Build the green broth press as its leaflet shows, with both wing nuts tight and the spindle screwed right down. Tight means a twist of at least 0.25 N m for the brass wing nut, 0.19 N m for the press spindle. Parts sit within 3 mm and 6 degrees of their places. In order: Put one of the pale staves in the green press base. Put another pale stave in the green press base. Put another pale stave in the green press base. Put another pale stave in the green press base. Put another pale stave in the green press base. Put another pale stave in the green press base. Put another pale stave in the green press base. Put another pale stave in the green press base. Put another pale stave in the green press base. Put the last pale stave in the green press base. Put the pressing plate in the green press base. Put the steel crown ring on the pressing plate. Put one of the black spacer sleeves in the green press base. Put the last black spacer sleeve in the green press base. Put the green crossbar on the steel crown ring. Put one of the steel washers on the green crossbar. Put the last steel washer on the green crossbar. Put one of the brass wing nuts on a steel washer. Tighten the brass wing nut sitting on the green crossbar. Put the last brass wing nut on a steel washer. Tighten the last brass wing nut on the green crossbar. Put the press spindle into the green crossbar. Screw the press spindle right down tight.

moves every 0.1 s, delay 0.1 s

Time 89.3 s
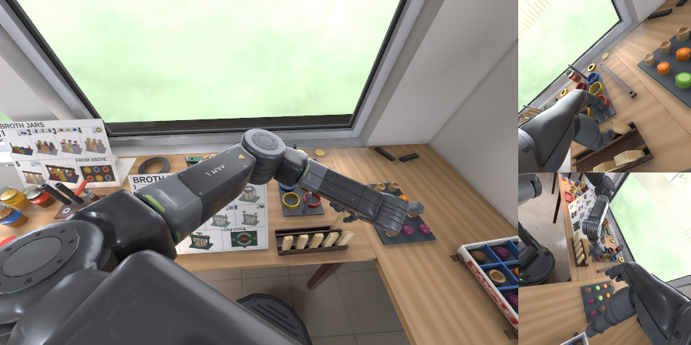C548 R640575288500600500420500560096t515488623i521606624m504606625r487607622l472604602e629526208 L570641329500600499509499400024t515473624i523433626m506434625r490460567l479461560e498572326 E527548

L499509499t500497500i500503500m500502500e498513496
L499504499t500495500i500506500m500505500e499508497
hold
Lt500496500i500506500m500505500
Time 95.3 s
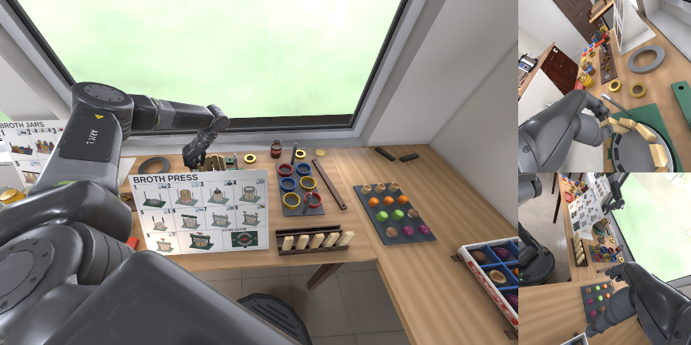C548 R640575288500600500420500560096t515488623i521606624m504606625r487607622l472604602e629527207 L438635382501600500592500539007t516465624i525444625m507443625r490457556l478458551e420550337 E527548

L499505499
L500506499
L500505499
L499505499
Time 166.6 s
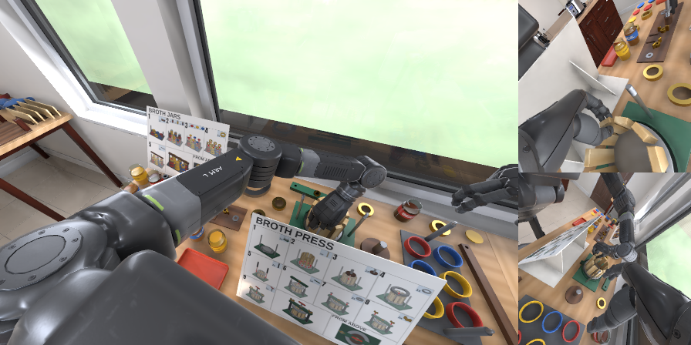C548 R619587301500600500407500536082t515497624i524592625m506596625r490540566l478539559e631540220 L547641323499600500582501557010t515467625i524443626m507442625r490457556l478458551e497573326 E527548

R490524503t500512500i500488500m500488500 Lt500502500i500498500m500497500
R490527504500498500500t500512500i500487500m500488500 L499499499t500502500i500497500m500497500
R490528504t500513500i500488500m500488500 L499496499t500505500i500493500m500494500r500501502l500501501
R489528504500499500500t500511500i500495500m500488500e500508508 L499490499t500503500r500502506l500502505
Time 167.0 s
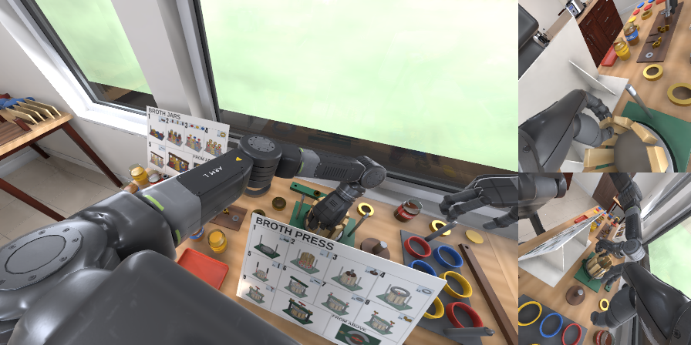C548 R616598302500600500406500534052t515512624i524576625m506581625r490540566l478539559e632544222 L547641323499600500582501557017t515470625i524438626m507438625r490457556l478459551e497573326 E527548

R489529503500499500500t500510500i500495500m501490500e500508508 L499483503501497500500r500501504l500501504
R489528504t500502500i500496500m501495500e499507507 L500478510501491500500r500503504l500501503
R490528504501499500500t500503500m500497500 L502478521500481500500t500503500i500497500m500497500r500502504l500500502
R490529504500498499500 L504482533499468499500t500507500i500493500m500493500e500494503
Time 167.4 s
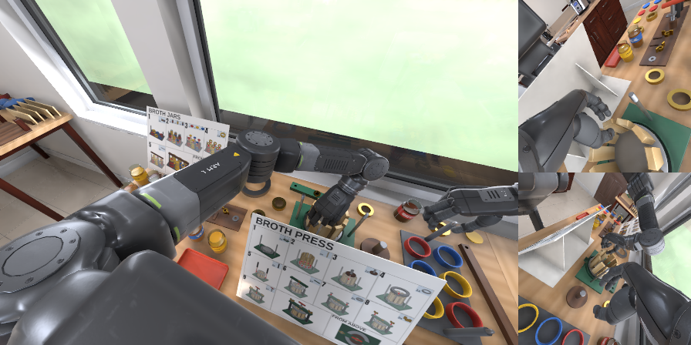C548 R612609304500600500406500533037t515520624i524571625m507572625r490540566l478539559e631546224 L548632327499600501575500566023t515472625i524434626m507434625r490460562l478460556e496569328 E527548

R490528504t501511498i499495499m500494498r500500498l501500499 L505486543500459499500l501500502e502492499
R490529504500499500500t500501500i500499500m500499500r500501500l501500500 L503491547500455499500r500500502e504494499
R490530504500499500500t500499500i500501500m500501500r500500501 L499496544500456500500l500500502
R490528503501498500500r500500501l500500501 L493499542500456500500i500500499
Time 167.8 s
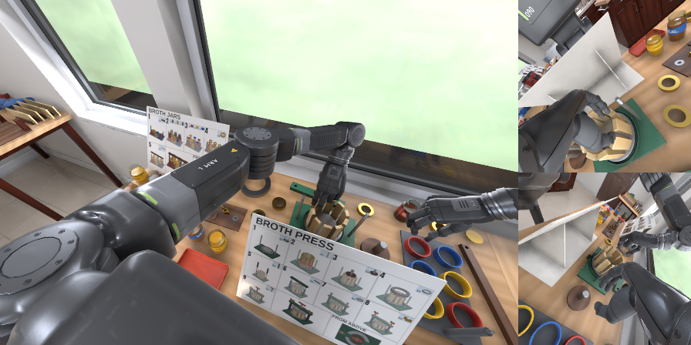C548 R609622305500600499405500531030t515524624i524569625m506569625r490540566l479539559e631551228 L549630344500600499526501597036t515478625i524427626m507428625r490460565l479460558e496568328 E527548

R489527503 L486503539501455500500r500499501l500500501
R489528503 L477508538501455499500l501501501
R489528505500499499500 L471511536501455499500e437511526
R489528505 L467514534500455499500e433512521
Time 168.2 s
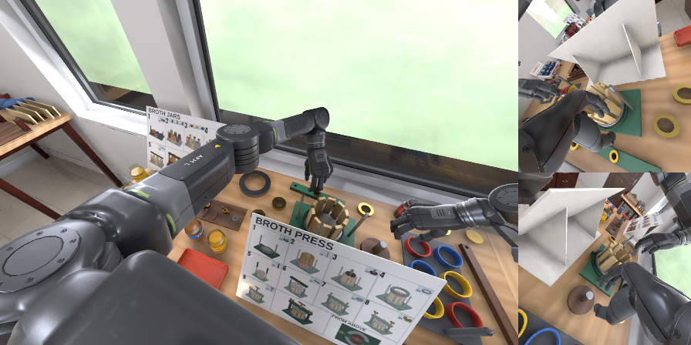C548 R605633307500600500405500530033t515523624i524570625m506571625r490540566l479539560e630556232 L542632360500600500465500594036t515478625i524428625m507427625r490460566l479461559e480571336 E527548

R490527503500498500500 L466516532500455499500e433512515
R492525502 L466517531500455499500e436511509
R493519502 L467517531500455499500
R495513502 L467519530500455499500
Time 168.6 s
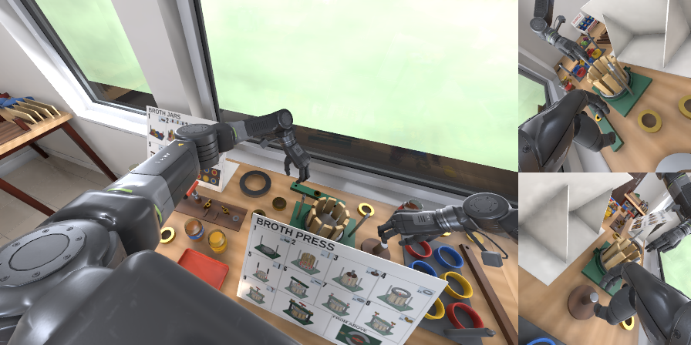C548 R603644308500600499404500528033t515523624i524570625m506571625r490540566l479539560e628562236 L530639373500600499417500556036t515478625i524428625m507427625r490460566l479461560e456575340 E527548

R497507501 L468522529501455500500
R498502500 L468525528501455500500e456506494
L469526526501456500500e463502494
L468527526501455500500e469500494
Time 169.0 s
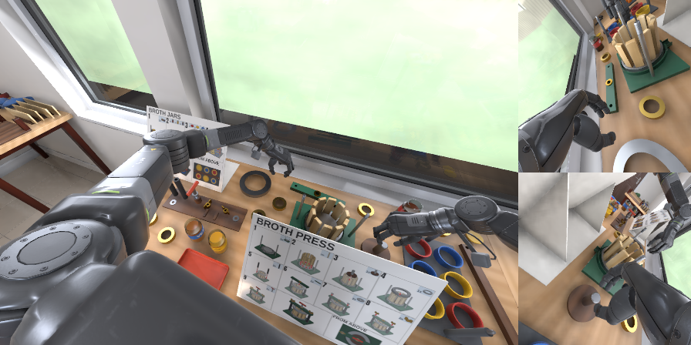C548 R602646309500600500404500528033t515523624i524570625m506571625r490540566l479539560e628563237 L518649385500600500400500498036t515478625i524428625m507427625r490460566l479461560e438577338 E527548

L472526522501459499500e479500496
L478525517501468499500
L487519510500480500500
L494510504
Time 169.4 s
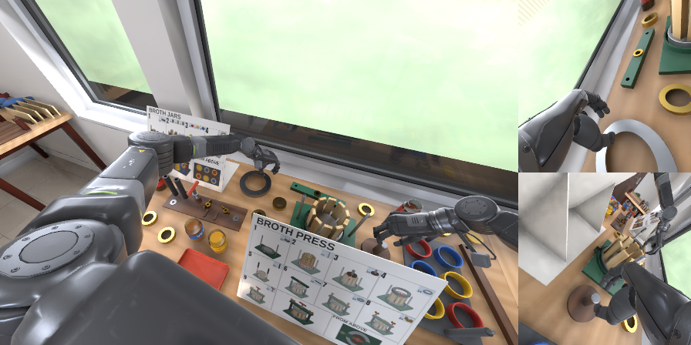C548 R602646309500600500404500528033t515523624i524570625m506571625r490540566l479539560e628563237 L509658392501600500411501454036t515478625i524428625m507427625r490460566l479461560e433578337 E527548

L498503501501497500500
hold
hold
hold
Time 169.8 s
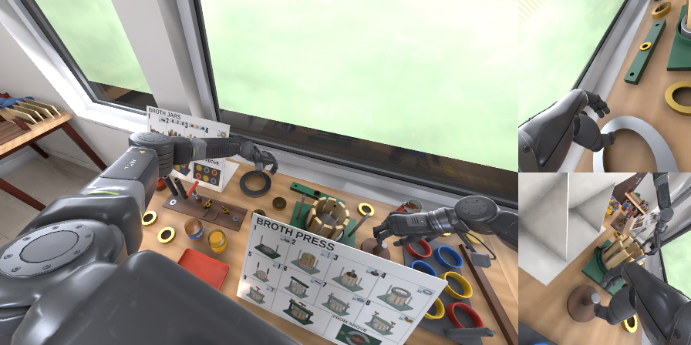C548 R602646309500600500404500528033t515523624i524570625m506571625r490540566l479539560e628563237 L508659393501600501412501452036t515478625i524428625m507427625r490460566l479461560e433578336 E527548

hold
R500499499 L500498499
R501500499
hold
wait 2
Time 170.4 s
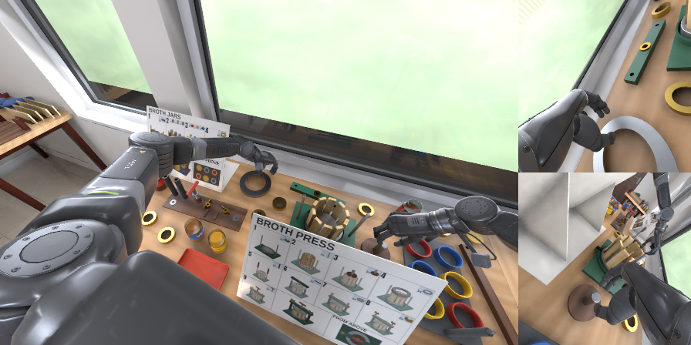C548 R602646309500600500404500528033t515523624i524570625m506571625r490540566l479539560e628563237 L508659393501600501412501452036t515478625i524428625m507427625r490460566l479461560e432578336 E527548

R499503499500499500500
R499507499
R500513499
R500515499
R500514499
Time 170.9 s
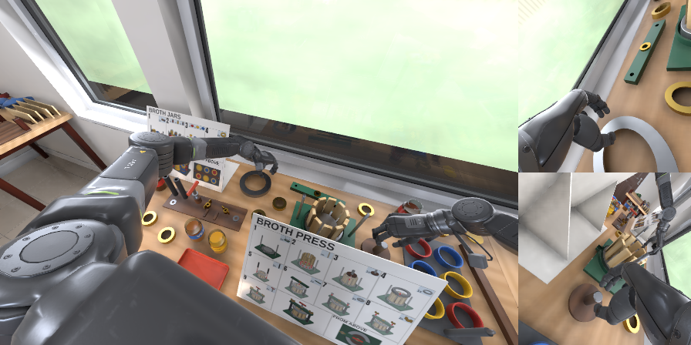C548 R602650309500600500404500527033t515523624i524570625m506571625r490540566l479539560e627566238 L508659393501600501412501452036t515478625i524428625m507427625r490460566l479461560e433578336 E527548

R500509499t500502500i500498500m500498500
R499505499t500505500i500496500m500496500
Ri500496500m500496500
Rt500504500i500495500m500496500
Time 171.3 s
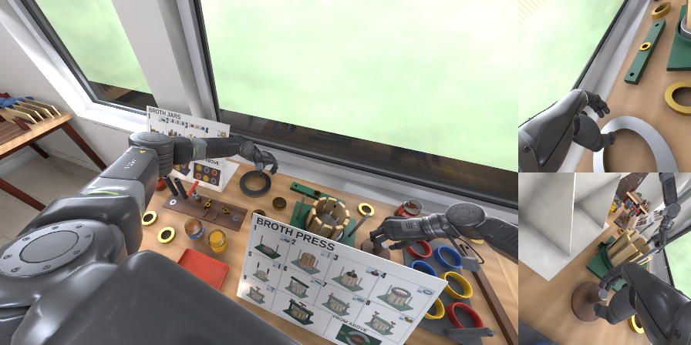C548 R602654309500600499404500527027t515526624i524568625m506568625r490540566l479539560e627568239 L508659393501600501412501452036t515478625i524428625m507427625r490460566l479461560e432578336 E527548

Rt500503500i500496500m500496500
Rt500503500i500495500m500496500
Rt500503500i500495500m500496500
Rt500499500i500501500m500495500
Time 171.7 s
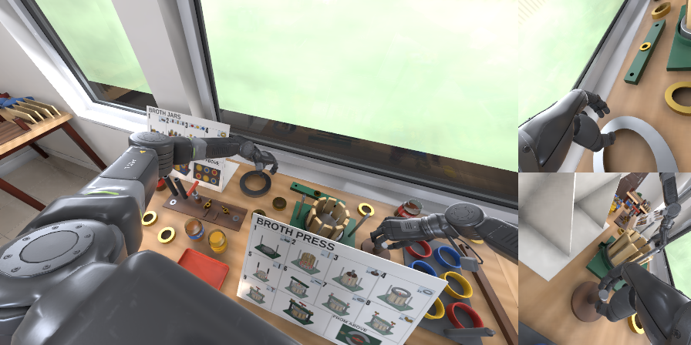C548 R602654309500600500404500527020t515529624i524563626m506563625r490540566l479539560e627568239 L508659393501600501412501452036t515478625i524428625m507427625r490460566l479461560e433578336 E527548

Rt500504499i499498499m500499499
Rt501511497i499495498m500497498r500500497l500500498
R500497499t501513497m500497498l501500497
R499490499i499494498m500496498r500500497
R497480498i499493498m500495498r500500497l501501497e504486495
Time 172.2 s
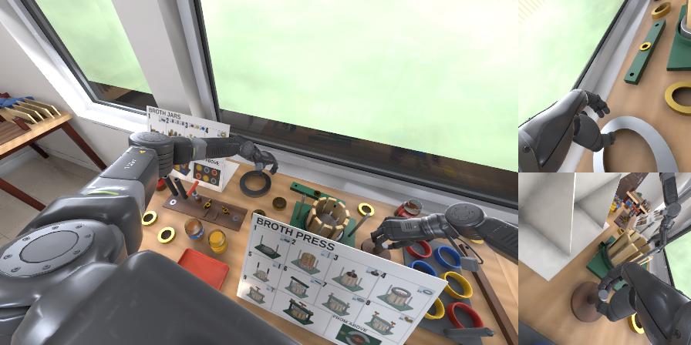C548 R602653309500600499404500527017t516531624i524563625m506562625r490540564l479539557e627567238 L508659393501600501412501452036t515478625i524428625m507427625r490460566l479461560e432578336 E527548

R488465494501499500500r500500497e507477491
R478454488500497500500t501512496m500494498r500500497l500500498
R469447485500496500500t501514496i499492498r500500497l500500498
R464446485500496500500t501516495i498491497m499493497l500500498
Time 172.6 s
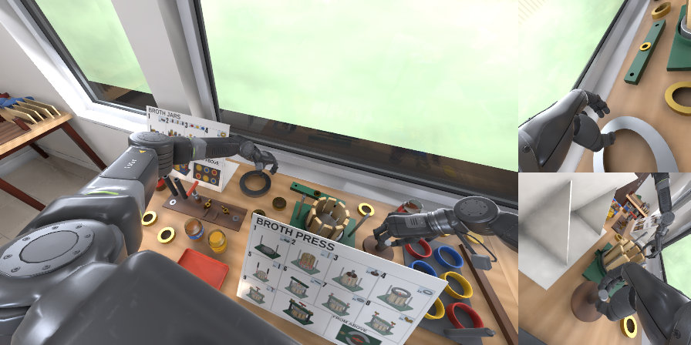C548 R597639306500600500403500525017t516531624i524563625m507562625r490540560l479540555e630557233 L508659393501600501412501452036t515478625i524428625m507427625r490460566l479461560e432578336 E527548

R458448490500496500500r500501497l500501498e502474496
R455452496499496500500l500501498e498474506 Le502500501
R453460506499496500500e494479519
R454467515500496501500r499501499l500501499e490483528
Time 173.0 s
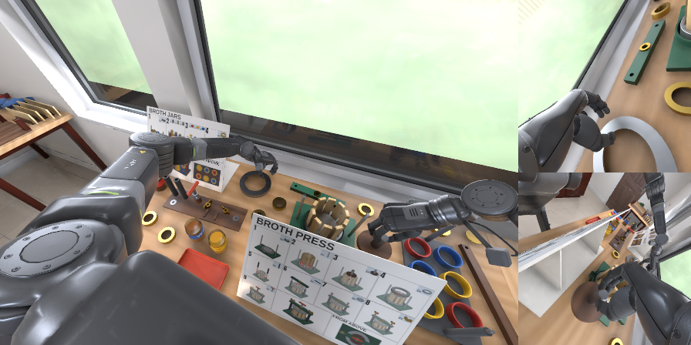C548 R581620303501600500402501520016t515531624i523562625m506562624r491541557l479541552e630548234 L508659393501600501412501452036t515478625i524428625m507427625r490460566l479461560e433578337 E527548

R459478529500496501500
R466489541500496500500
R473499552500496500500r500502499
R477504555500496501500e467511555
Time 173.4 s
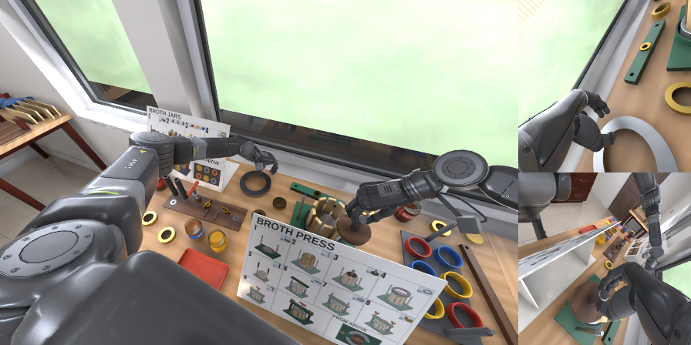C548 R566613316501600500401501514016t515531624i523562625m506562624r490541556l478542551e622546252 L508659393501600501412501452036t515478625i524428625m507427625r490460566l479461560e433578337 E527548

R485509541e473510540
R492512523501499500500
R498508507
R500503500
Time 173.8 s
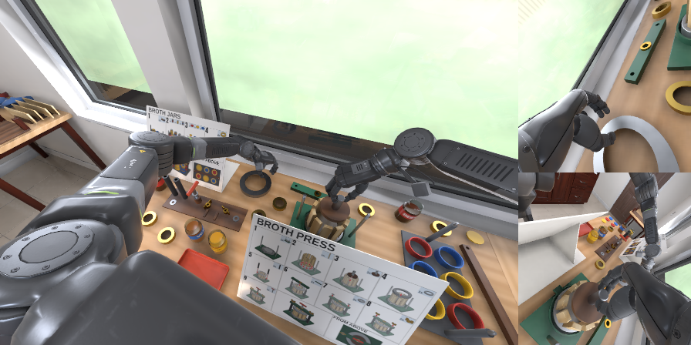C548 R560617330500600499401500511016t515531624i523562625m506562624r490543556l478542551e615549263 L508659392501600501412501452036t515478625i524428625m507427625r490460566l479461560e433578336 E527548

hold
hold
hold
hold
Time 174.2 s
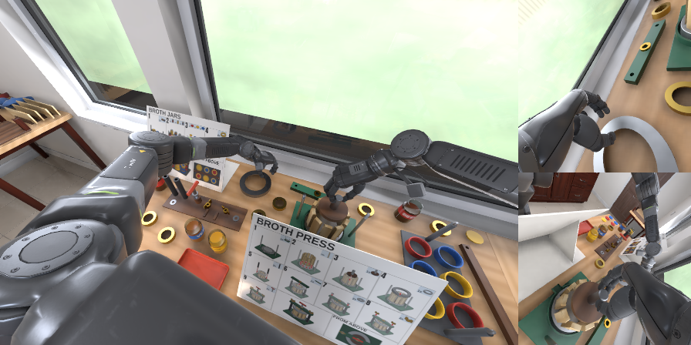C548 R560617331500600500401500511016t515531624i523562625m506562624r490543556l478542551e614550263 L508659393501600501412501452036t515478625i524428625m507427625r490460566l479461560e433578336 E527548

hold
R501498498
hold
R501499498
hold
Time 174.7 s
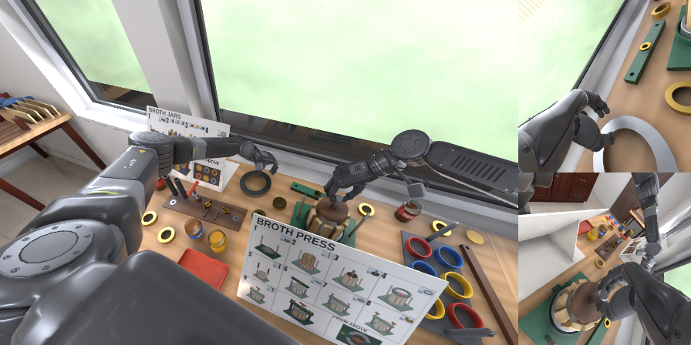C548 R560617331500600500401500511016t515531624i523562625m506562624r490543556l478542551e614550263 L508659393501600501412501452036t515478625i524428625m507427625r490460566l479461560e433578336 E527548

hold
hold
R500500499499500500500
R500503499
R500507499498500500500
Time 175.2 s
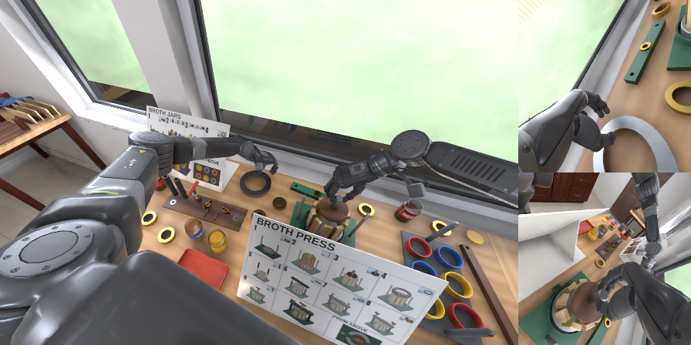C548 R560618331500600499401500511016t515531624i523562625m506562624r490543556l478542551e614550263 L508659393501600501412501452036t515478625i524428625m507427625r490460566l479461560e433578336 E527548

R500510499
R500513498
R500515498
R500520499m500494498
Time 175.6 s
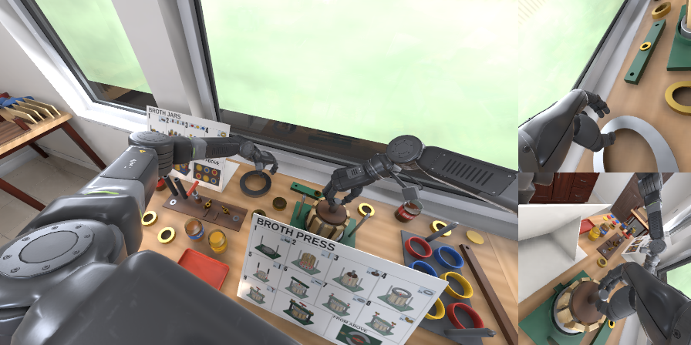C548 R560624330500600498401501511016t515531624i523562625m506562624r490543556l478542551e613553264 L508659393501600501412501452036t515478625i524428625m507427625r490460566l479461560e433578336 E527548

R500524499e496514504
R500527499e495515504
R500528498e495516504
R500527499e495517502
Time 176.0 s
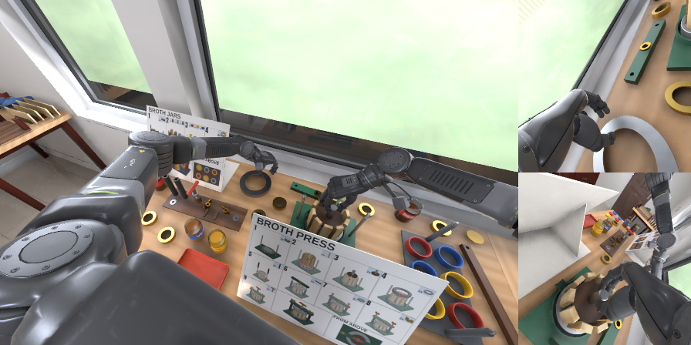C548 R560634331500600498401501511016t515531624i523562625m506562625r490543556l478542551e612559265 L508659393501600501412501452036t515478625i524428625m507427625r490460566l479461560e433578336 E527548

R500526498e495517503
R501519499e496513501
R501513499e496509503
R501507499e498505500
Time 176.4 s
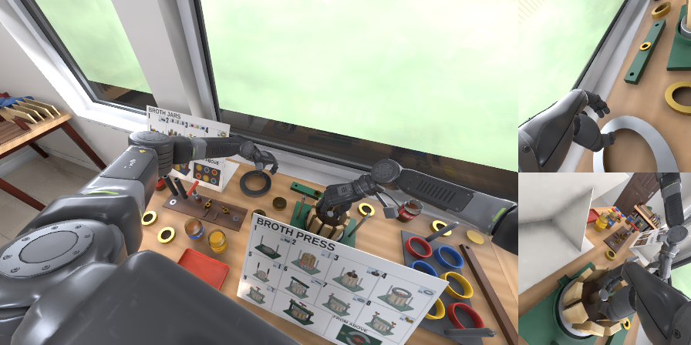C548 R560643331500600498401500511016t515531624i523562625m506562625r490543556l478542551e610565266 L508659393501600501412501452036t515478625i524428625m507427625r490460566l479461560e433578336 E527548

R500503498e499503500
Re499501501
hold
R500499499
hold
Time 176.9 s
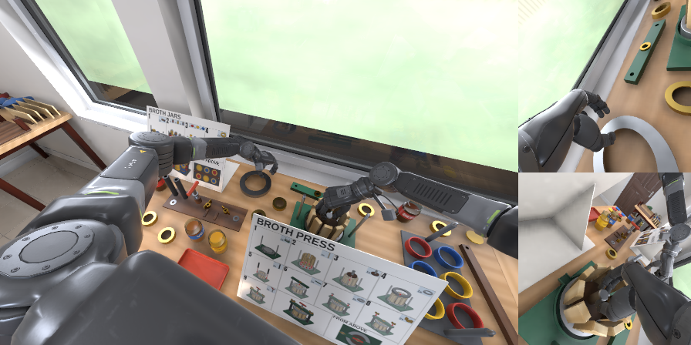C548 R560644331500600498401501511016t515531624i523562625m506562625r490543556l478542551e610565266 L508659393501600501412501452036t515478625i524428625m507427625r490460566l479461560e433578336 E527548

hold
Rt500508498i500495499m500497499 L500503498499500501500
Rt500501500i500500501m500499500 L500508497
Rt500499500i500501500m500501500 L500513497500499501500
Rt500499500i499502500m500502500 L501515498
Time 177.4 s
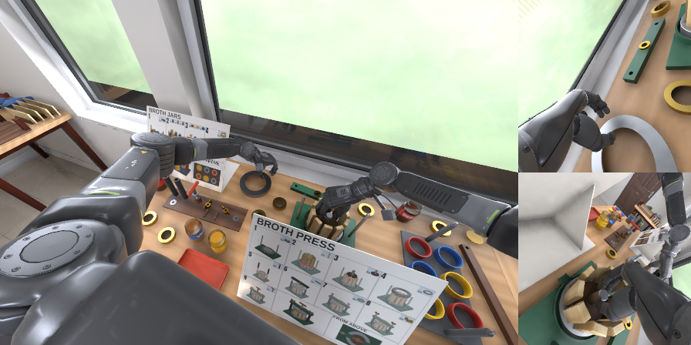C548 R560644331500600498401500511018t515530624i524563626m506562625r490543556l478542551e610565266 L508662392500600499412500452036t515478625i524428625m507427625r490460566l479461560e434579336 E527548

Rt500498499i500502499m500502499 L501514498
Rt500498500i500503500m500503500 L500509499500500500500t500496500i500502500m500503500
Rt500495500i500504500m500505500r500498504l500498502 L500503499t500494500i500504500m500505500
Rt500496500i500504500r500499504l501497503 Lm500505500
